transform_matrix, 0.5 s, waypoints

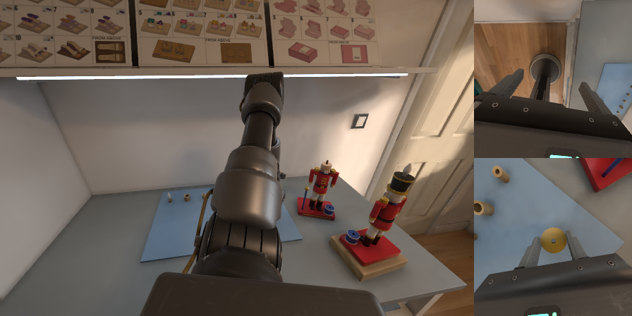R -42 -720 64, -14 -28 -95, -90 44 0, 49. L 457 -24 503, 0 0 -100, 0 -100 0, 110. Base. Head -85 28. Camera 59 -92 636, 8 -88 -47, -100 -9 0
right matrix: -0.418 -0.898 -0.138 -0.042 -0.854 0.441 -0.278 -0.720 0.310 0.002 -0.951 0.064; gripper: 0.049
left matrix: 1.000 0.001 -0.001 0.457 0.001 -1.000 0.002 -0.024 -0.001 -0.002 -1.000 0.503; gripper: 0.110
base: 0.000 0.000 0.000
head: -1.484 0.485

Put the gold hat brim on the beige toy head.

right matrix: -0.639 -0.742 -0.201 -0.146 -0.704 0.670 -0.234 -0.732 0.309 -0.008 -0.951 0.233; gripper: 0.039
left matrix: 1.000 0.001 -0.001 0.456 0.001 -1.000 0.000 -0.024 -0.001 0.000 -1.000 0.504
